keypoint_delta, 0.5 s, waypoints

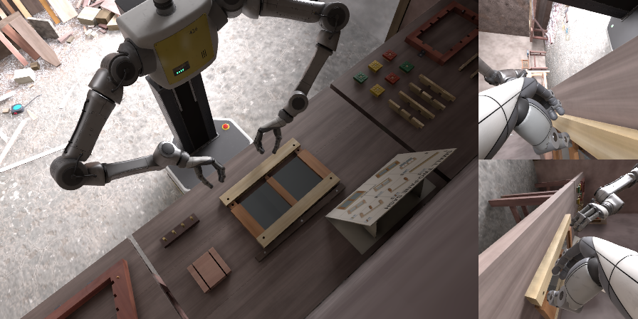R -205 1313 576, 43 64 -64, 83 0 56, 29, tips 15 28 134, 25 73 135, 6 74 135, -11 74 131. L 11 1315 712, -7 68 -73, 99 -2 -12, 31, tips 15 -26 134, 25 -73 135, 6 -74 135, -11 -74 131. Base. Camera 1388, -7 89 45, 100 8 0

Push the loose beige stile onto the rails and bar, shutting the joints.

R511552503495501498503501503t500500500r500500500 L489503541562495520573494484t500500500i500500500m501500500r500500500 B500500500
